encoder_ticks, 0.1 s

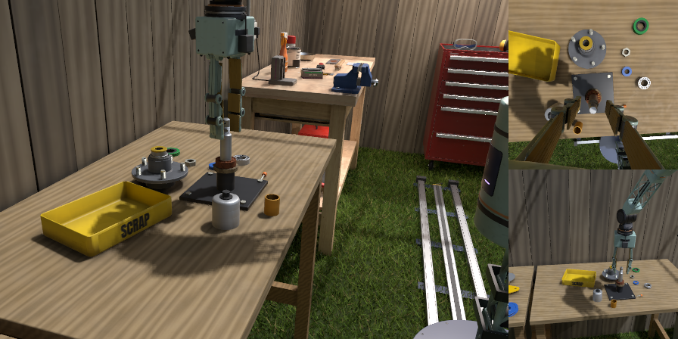R joints -19 42 101 1 37 -149, 769 258 171, -1 0 -100, -22 -98 0, 64. Torso joints 229. Base. Camera 423 1234 460, 25 -90 -36, -96 -28 3
1831,2526,3201,2054,2470,356,64,229,0,0,2048

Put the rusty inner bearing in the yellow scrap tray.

1830,2558,3216,2050,2417,360,64,229,0,0,2048
